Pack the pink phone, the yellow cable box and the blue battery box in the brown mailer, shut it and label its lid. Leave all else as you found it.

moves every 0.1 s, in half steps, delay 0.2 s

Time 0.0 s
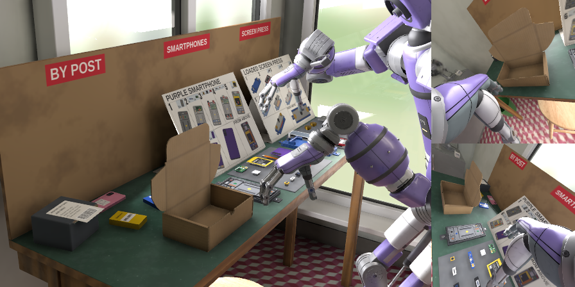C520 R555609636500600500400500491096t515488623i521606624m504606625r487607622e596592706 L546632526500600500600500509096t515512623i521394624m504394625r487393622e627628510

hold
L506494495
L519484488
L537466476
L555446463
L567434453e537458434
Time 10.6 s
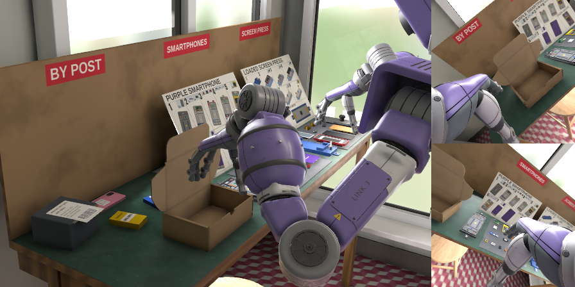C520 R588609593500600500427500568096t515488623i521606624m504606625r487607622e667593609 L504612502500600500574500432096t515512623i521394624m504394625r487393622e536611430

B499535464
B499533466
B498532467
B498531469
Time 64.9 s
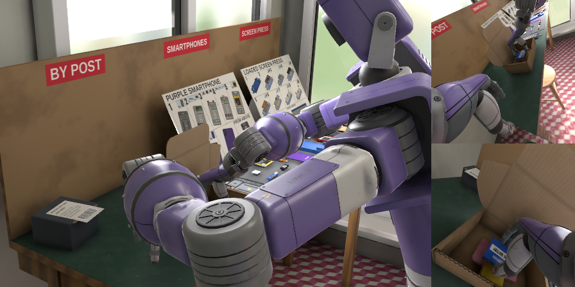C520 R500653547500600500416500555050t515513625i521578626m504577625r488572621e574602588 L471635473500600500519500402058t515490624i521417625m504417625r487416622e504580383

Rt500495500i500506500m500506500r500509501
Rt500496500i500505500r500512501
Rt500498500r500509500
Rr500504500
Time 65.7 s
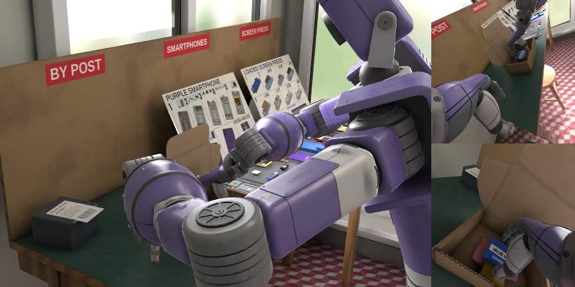C520 R500654547500600500416500555060t515509624i521584626m504584625r488585622e574602588 L471635473500600500519500402058t515490624i521417625m504417625r487416622e504580383

R508436497
R517418489
R541432471e492480509
R563458457
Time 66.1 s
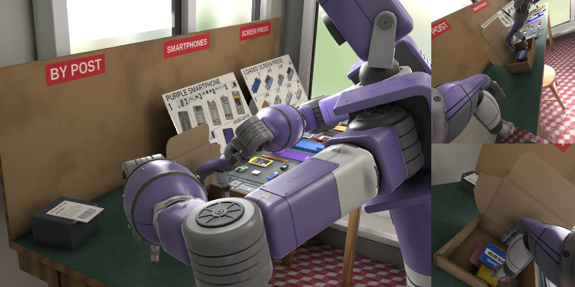C520 R502641546500600500416500555060t515509624i521584626m504584625r488585622e573599589 L471635473500600500519500402058t515490624i521417625m504417625r487416622e504580383

R558480463
R542494473
R521502484499500498500
hold
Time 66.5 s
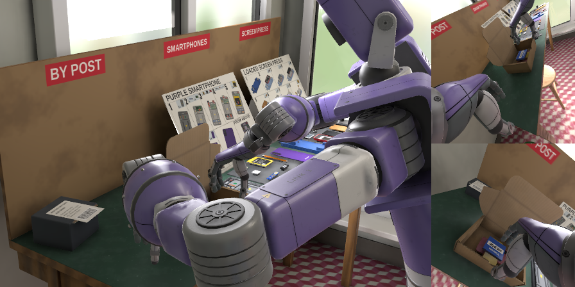C520 R512635540499600500416499555060t515509624i521584626m504584625r488585622e573598590 L471635473500600500519500402058t515490624i521417625m504417625r487416622e504580383

hold
hold
B499498495
B495494481
B490488463
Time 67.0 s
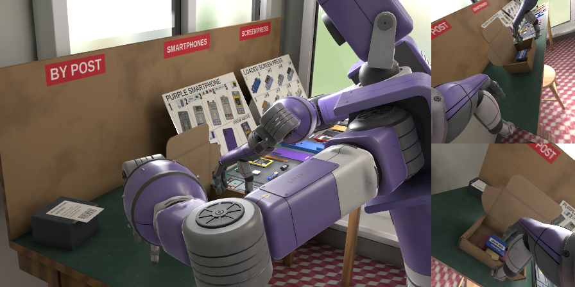C520 R514635538500600500416500555060t515509625i521584626m504584625r488585622e574599589 L471635474500600500519500402058t515490624i521417625m504417625r487416622e504580383

B486483449
B484481441
B485481442
B487484451
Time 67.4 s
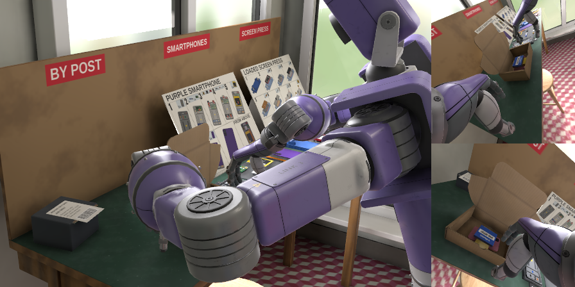C520 R525635548500600500422500563060t515509625i521584626m504584625r488585622e589599593 L477635488500600500509500400058t515490624i521417625m504417625r487416622e501580395

B492490469
B497496488
hold
hold
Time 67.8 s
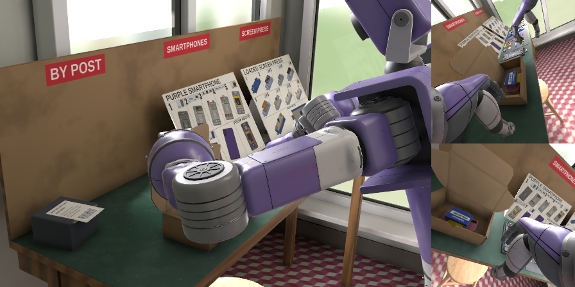C520 R545635563499600499432500573060t515509625i521584626m504584625r488585622e614599598 L489635510499600499495499400058t515490624i521417625m504417625r487416622e498580413

hold
hold
hold
hold
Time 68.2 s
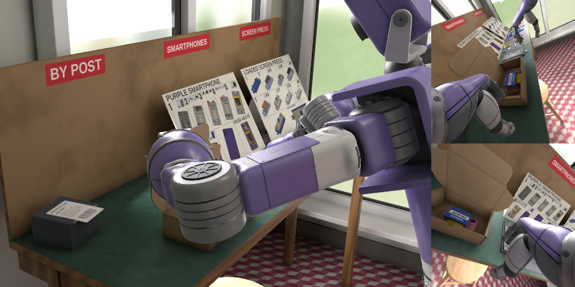C520 R545636562500600500432500573060t515509625i521584626m504584625r488585622e615599598 L488635510500600500495500400058t515490624i521417625m504417625r487416622e498580413

R488490507496498498500t500503500i500497500m500497500r500497500 L491490505499494498500t500496500i500503500m500503500r500503500
R473480518492494496500t500509500i500492500m500491500r500491500 L480476510496486495500t500491500i500509500m500509500r500509500
R452464532486490495500t500512500i500489500m500488500r500488500 L469462519495476491500t500488500i500512500m500512500r500512500
R433450544481486495500t500511500i500488500m500488500r500488500 L460454523493470488500t500489500i500512500m500512500r500512499
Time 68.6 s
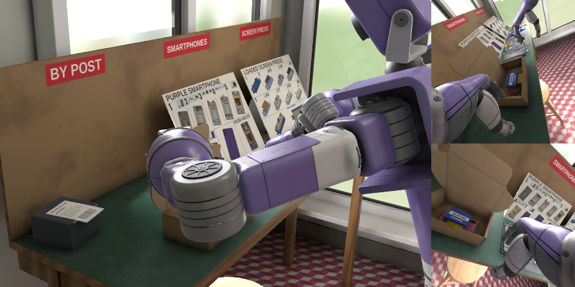C520 R543634563501600498431502572058t515510625i521583626m504583625r488583622e614599598 L487634510501600499498499400055t515488624i521419625m504418625r487418622e498580414

R422442550477484493500t500510500i500488500m500489500r500489500 L457448526493468488500t500490500i500506500m500510500r500506499
R419440552477484493500t500509500i500494500m500495500r500495500 L458448524493468488500t500496500i500506500m500505500r500506500
R418438551475484494500t500503500i500495500m500496500r500496500 L466456521491468489500t500497500m500504500r500504500
R418442551475484494500t500504500m500498500e436464496 L472464519491470489500t500501500i500501500m500501500
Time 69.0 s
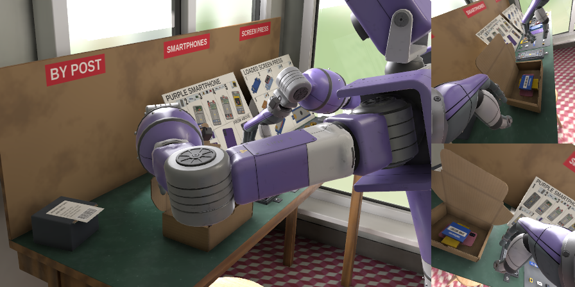C520 R529624572507598483424516564030t515523625i521568626m504568625r488569622e610592600 L479624515510599495519494402028t515475624i521431626m504432626r487430621e495577420

R413454547478484494500t500503499i500496499m500497499 L477468520493468488500t500495499i500503499m500503499
R409468539481486495500t500502500i500499500m500499500 L480470520493468488500t500498500i500501500m500501500
R427486523486490495500 L483474521493468488500t500498500i500502500m500501500
R451498512493494498500i500501500 L485478524493468488500t500495499i500504500m500501500e491480535
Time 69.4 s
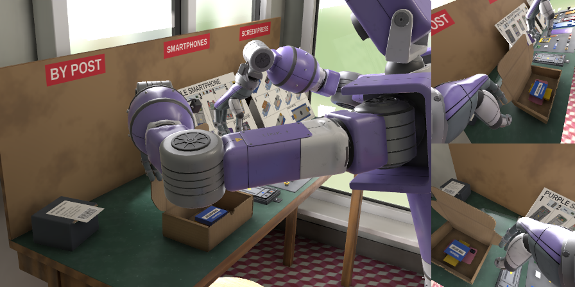C520 R511612582515593468419531550021t516528624i521564625m504565625r488566622e596585599 L474616519521598493541485410023t515473624i521435625m504435625r487434621e492574428

R476504505497498500500 L486484528491468489500t499500500i500499500m500499500
L489490531491466489500i500499500m500499500
L490494536493466488500t500502501
L490498536493468488500i500499500
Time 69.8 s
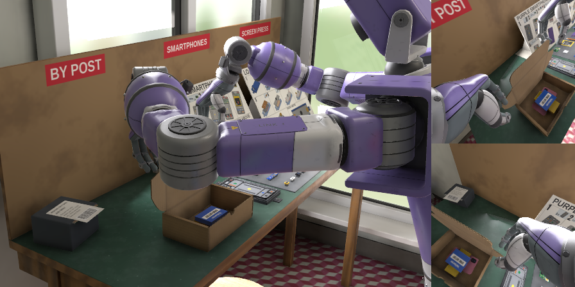C520 R502611584519591463417535544022t515528625i521565625m504565625r488566622e584583594 L471611525533594494561474425020t515471624i521436625m504435625r487434621e490570438

R501502502500500500500 L492502532493472490500
L492502526494478492500
L497500515498488497500
hold
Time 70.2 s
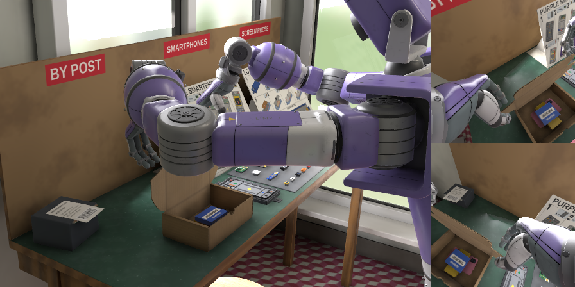C520 R502611584518591463417535544022t515528625i521565625m504565625r488566622e585583595 L469611532541591497573465441022t515471625i521435625m504434625r487434621e489569448

hold
L500500500500500500500
hold
R500502500 L500502500
R499510496 L501510502
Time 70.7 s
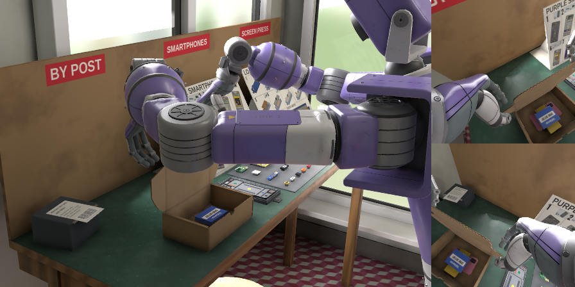C520 R502611584518591463417535544022t515528625i521565625m504565625r488566622e585583595 L469611533542591498574465443022t515471625i521435625m504434625r487434621e489569448

R498520494 L502522503
R495532491 L505532506
R495538491t500504500i500498500m500497500r500497500 L505538506t500497500i500503500m500503500r500503500
R497536492t500506500i500496500m500495500r500495500 L505536506t500494500i500505500m500505500r500505500
